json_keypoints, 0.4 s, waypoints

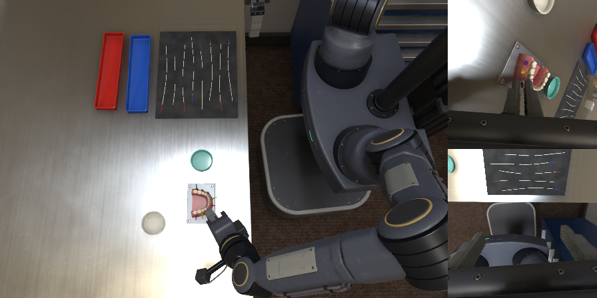R 355 -130 292, 0 0 -100, 0 -100 0, 110. L 484 267 40, 34 -61 -71, 27 -66 70, 6. Camera 461 345 860, -3 -29 -96, -99 10 0
{"right": {"points": [355.2, -130.0, 412.2, 355.0, -65.2, 292.1, 355.0, -195.2, 292.3]}, "left": {"points": [443.0, 340.2, 124.8, 487.7, 258.1, 48.5, 480.9, 275.1, 30.6]}}

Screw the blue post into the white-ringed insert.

{"right": {"points": [355.1, -130.1, 412.2, 355.0, -65.2, 292.1, 355.0, -195.2, 292.2]}, "left": {"points": [442.8, 340.1, 124.7, 486.7, 259.9, 46.4, 481.3, 273.1, 32.4]}}
